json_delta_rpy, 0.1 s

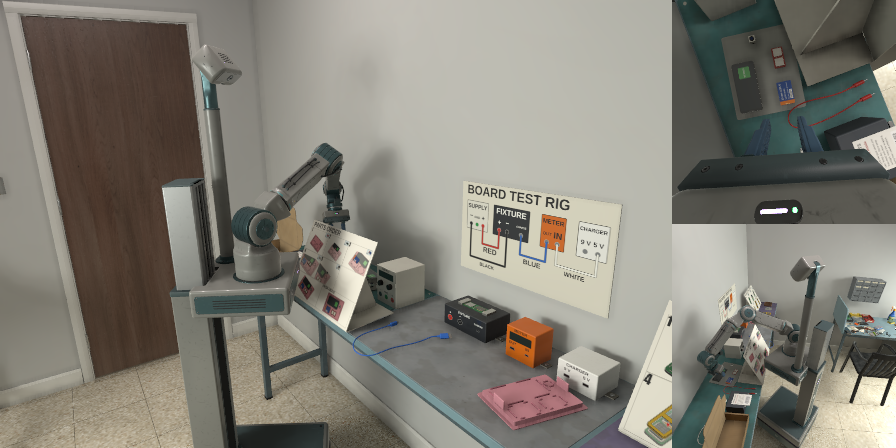R 317 485 153, 9 -37 -92, -96 -27 1, 38. Base. Camera 343 -1344 701, -2 97 -26, 100 1 -4

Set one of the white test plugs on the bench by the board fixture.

{"arm": {"position": {"x": -14.8, "y": 15.9, "z": -10.0}, "rotation": {"roll": 1.1, "pitch": 0.4, "yaw": -1.2}}}
